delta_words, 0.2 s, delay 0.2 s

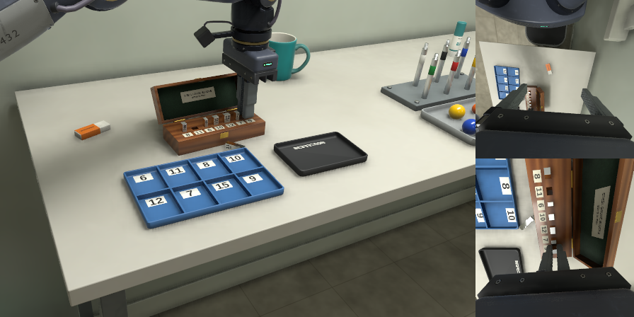R 34 371 774, 0 100 0, -51 0 86, 8. L -276 110 752, 0 100 0, -46 0 89, 110. Camera 416, 3 53 85, 100 -5 0

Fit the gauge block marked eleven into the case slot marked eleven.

R down 1 near 1 tipaway 0 open 18 L right 0
